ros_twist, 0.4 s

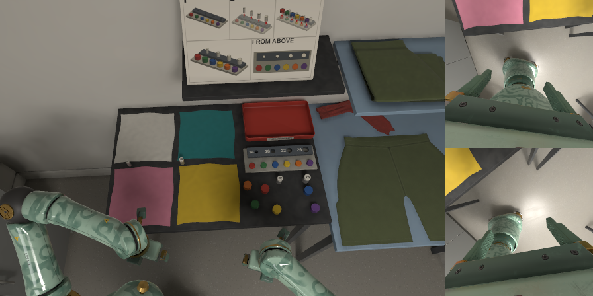R 389 -267 220, 0 0 -100, 0 -100 0, 110. L 337 86 243, 0 0 -100, 0 -100 0, 110. Base. Camera 258 -165 1197, 45 12 -89, 26 -97 0

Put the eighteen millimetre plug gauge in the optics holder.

right_twist: {linear: {x: 0.000, y: 0.000, z: 0.000}, angular: {x: 0.00, y: 0.00, z: 0.00}}
right_gripper: {position: 0.110}
left_twist: {linear: {x: 0.000, y: 0.000, z: 0.000}, angular: {x: 0.00, y: 0.00, z: 0.00}}
left_gripper: {position: 0.110}
cmd_vel: {linear: {x: 0.089, y: -0.068}, angular: {z: -0.002}}
